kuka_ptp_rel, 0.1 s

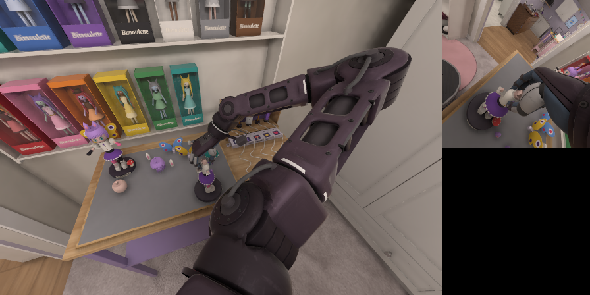R joints 49 129 -68 132 136 -39 -61, 251 -374 973, 2 1 -100, 72 69 2, 20, tips 12 23 104, 20 56 105, 5 56 105, -8 36 47, -18 35 43. Torso joints 630. Base. Head -68 43. Camera 79 -109 1357, 28 -66 -70, -93 -38 -1

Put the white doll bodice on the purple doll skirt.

PTP_REL {A1 0.04, A2 0.11, A3 0.23, A4 0.05, A5 0.07, A6 -0.17, A7 0.14}
GRIP(6.5)
SET_thumb({thumb_x -0.9, thumb_y -13.0, thumb_z 4.7})
SET_index({index_x 0.9, index_y 5.4, index_z 0.9})
SET_middle({middle_x 0.4, middle_y 7.5, middle_z 2.5})
